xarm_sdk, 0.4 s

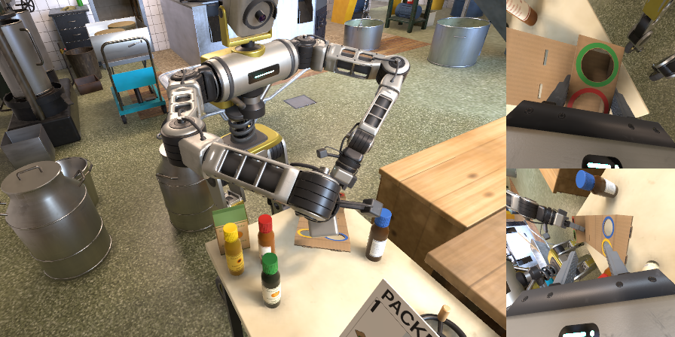R 523 -189 236, -34 56 -75, 64 -45 -62, 50. L 372 4 38, -8 -54 -84, -58 71 -40, 64. Base. Camera 819 -569 696, -66 47 -59, 62 79 -7
right.set_servo_cartesian([523.0, -188.5, 235.7, -140.4, -11.8, 45.0])
right.set_gripper_position(384)
left.set_servo_cartesian([371.8, 3.8, 38.4, -154.5, -21.9, -150.7])
left.set_gripper_position(493)
base.move(0.0, 0.0, 0.0)

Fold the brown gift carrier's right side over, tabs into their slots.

right.set_servo_cartesian([527.5, -194.4, 214.0, -139.8, -4.8, 35.8])
right.set_gripper_position(361)
left.set_servo_cartesian([368.7, 7.6, 41.5, -146.4, -20.3, -153.7])
left.set_gripper_position(422)
